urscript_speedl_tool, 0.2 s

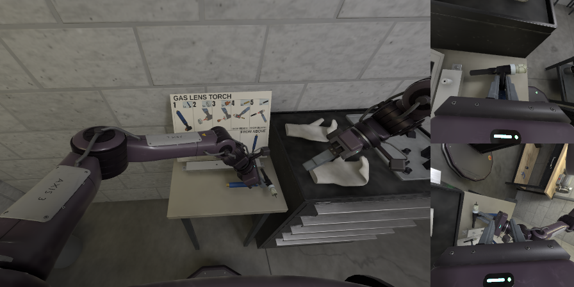R 263 397 264, -70 70 -15, -61 -69 -40, 34. L 179 596 319, 60 80 -7, 3 -11 -99, 13. Base. Camera 651, 0 75 66, 100 0 0

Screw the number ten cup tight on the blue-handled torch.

speedl(in_tool([0.011, -0.020, -0.046, 0.00, 0.00, 0.00]), a=5) # right
rq_move(177) # right
speedl(in_tool([0.032, -0.040, 0.085, 0.02, -0.10, 0.56]), a=5) # left
rq_move(254) # left
set_base([0.000, 0.000, 0.00])
